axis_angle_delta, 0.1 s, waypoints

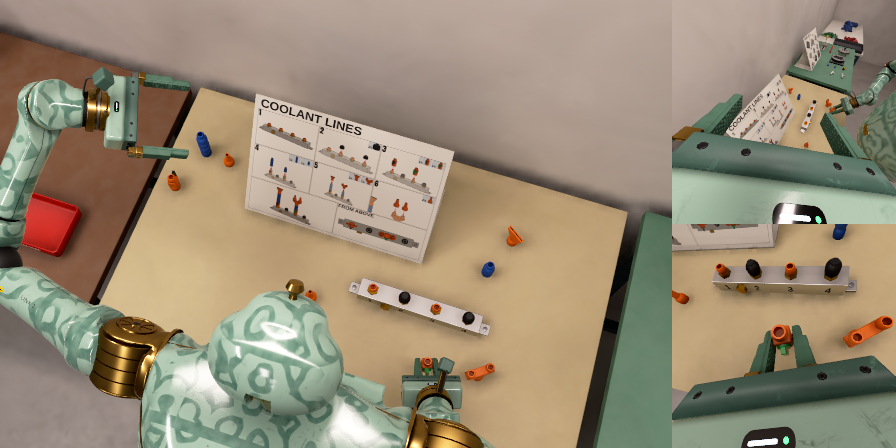R 267 -194 70, 66 22 -72, 31 -95 -1, 24. L 432 316 513, 36 -86 -35, -93 -34 -13, 110. Base. Camera -109 -152 1663, 36 13 -93, 31 -95 -1

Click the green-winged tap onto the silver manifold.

right position: 2.3 -0.5 0.7; rotation: -0.01 -0.01 -1.00 5.5; gripper: 0.0
left position: 0.0 0.1 0.0; rotation: -0.54 0.84 0.10 0.4
base: 0.0 0.0 0.0
